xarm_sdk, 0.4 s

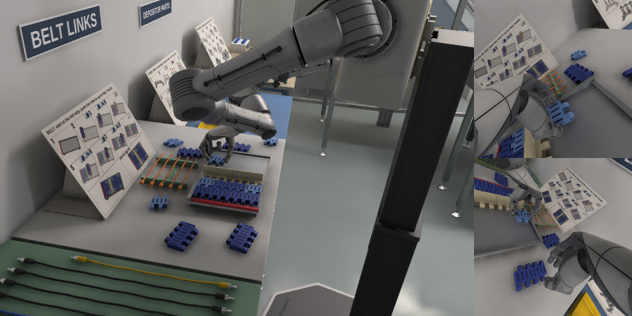R 519 -208 115, 0 0 -100, 63 78 0, 29, tips 15 28 134, 26 73 135, 7 73 135, -11 43 71. L 492 24 68, 5 1 -100, -96 -27 -5, 45, tips 13 -19 134, 25 -80 135, 7 -81 136, -11 -46 60. Base. Camera -55 1087 729, 36 -80 -48, -90 -44 6
right.set_servo_cartesian([518.9, -207.6, 114.8, 179.8, 0.1, 141.0])
right.set_gripper_position(237)
right.move_thumb(14.9, 28.0, 134.0)
right.move_index(25.7, 73.3, 135.0)
right.move_middle(6.9, 73.1, 134.9)
right.move_ring(-10.8, 43.4, 71.1)
left.set_servo_cartesian([492.2, 24.0, 68.0, -177.3, 0.1, -74.5])
left.set_gripper_position(368)
left.move_thumb(13.5, -19.4, 133.9)
left.move_index(25.2, -80.0, 135.3)
left.move_middle(7.0, -80.9, 135.6)
left.move_ring(-11.0, -46.5, 60.0)
base.move(0.0, 0.0, 0.0)

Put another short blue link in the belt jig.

right.set_servo_cartesian([518.8, -205.2, 114.7, 179.9, 0.1, 141.0])
right.set_gripper_position(235)
right.move_thumb(14.6, 28.0, 134.6)
right.move_middle(6.9, 73.2, 134.8)
right.move_ring(-10.8, 43.1, 71.1)
left.set_servo_cartesian([493.2, 25.2, 67.2, -177.3, 0.1, -74.5])
left.set_gripper_position(245)
left.move_thumb(13.5, -31.4, 131.9)
left.move_index(25.2, -73.8, 134.3)
left.move_middle(6.8, -75.3, 134.3)
left.move_ring(-10.9, -45.6, 60.6)
